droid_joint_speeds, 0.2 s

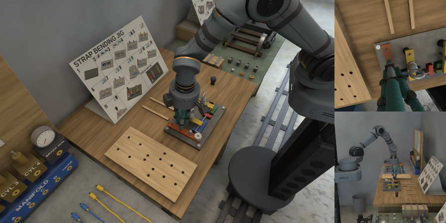R joints -63 42 45 101 -9 37 -6, 497 285 69, 2 1 -100, 31 -95 0, 18. Torso joints 865. Base. Camera 355 756 741, 25 -58 -77, -93 -37 -2

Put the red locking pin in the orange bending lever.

[-0.04, 0.05, 0.03, 0.05, -0.02, -0.13, 0.11, 0.92, 0.000, 0.000, 0.000, 0.00]
